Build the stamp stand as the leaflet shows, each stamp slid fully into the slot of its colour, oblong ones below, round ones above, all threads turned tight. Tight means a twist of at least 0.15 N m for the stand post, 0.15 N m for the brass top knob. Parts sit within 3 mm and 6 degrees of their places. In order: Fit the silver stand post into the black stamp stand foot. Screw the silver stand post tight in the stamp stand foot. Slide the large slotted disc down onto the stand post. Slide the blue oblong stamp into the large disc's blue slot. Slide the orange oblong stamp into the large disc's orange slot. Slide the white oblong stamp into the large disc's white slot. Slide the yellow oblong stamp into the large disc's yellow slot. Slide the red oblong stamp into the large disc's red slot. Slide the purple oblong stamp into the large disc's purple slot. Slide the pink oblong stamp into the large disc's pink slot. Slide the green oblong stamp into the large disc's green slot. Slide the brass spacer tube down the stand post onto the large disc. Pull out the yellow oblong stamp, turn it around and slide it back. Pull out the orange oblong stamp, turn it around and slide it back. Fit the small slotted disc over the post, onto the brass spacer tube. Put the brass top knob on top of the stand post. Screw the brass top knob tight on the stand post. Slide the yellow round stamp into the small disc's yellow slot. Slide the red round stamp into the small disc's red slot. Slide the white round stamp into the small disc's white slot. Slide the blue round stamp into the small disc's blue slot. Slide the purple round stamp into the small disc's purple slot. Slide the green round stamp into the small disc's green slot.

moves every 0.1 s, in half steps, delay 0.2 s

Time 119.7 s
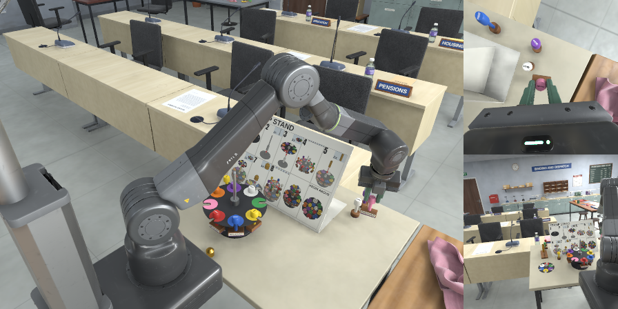C533 R605679463508597524595500468024e529563434

R378466447498526501500
R375468448499526502500
R374468452499526502500
R375468456500526500500
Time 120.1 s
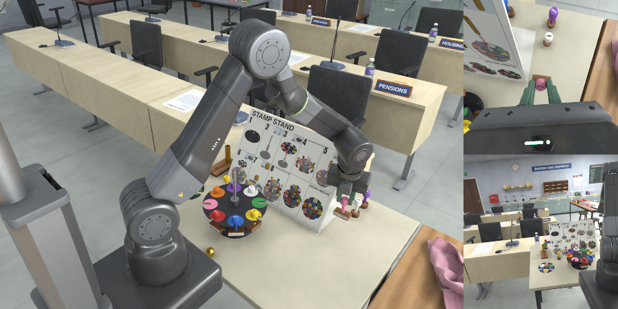C533 R579672452512597521587500451024e511545427

R372466466500526500500
R369466478499526502500
R368466490499526502500
R369466500499526502500
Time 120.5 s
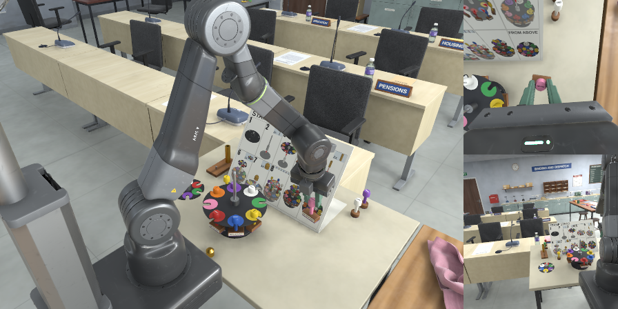C533 R552665444516597519576500435024e489533421

R368466513500526500500
R369468523500524500500
R372468533499524502500
R375468539501526502500
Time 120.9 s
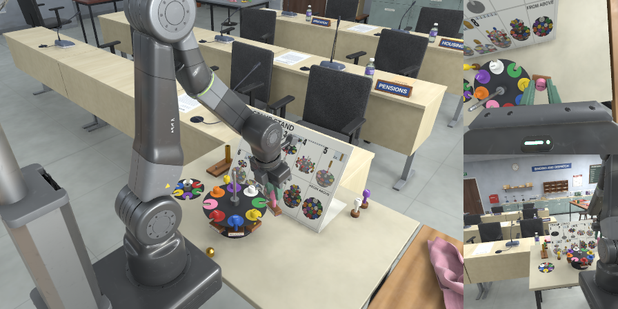C533 R524658447520597515562499422024e465526412

R375470544501526502500
R375474544501526502500
R375488546501526502500
R375510544501526502500
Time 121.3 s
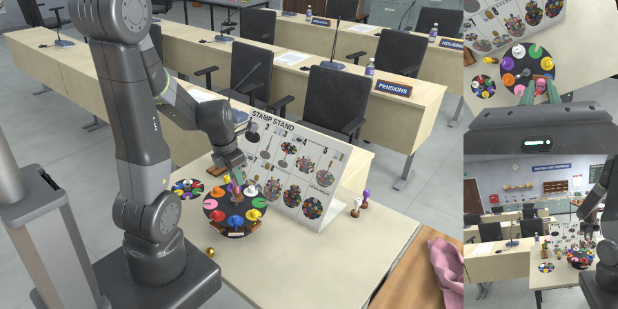C533 R498652455522597511546499411024e453525399

R389544539501522502500
R409578535499520504500
R441598525499514502500
R468602516501510502500
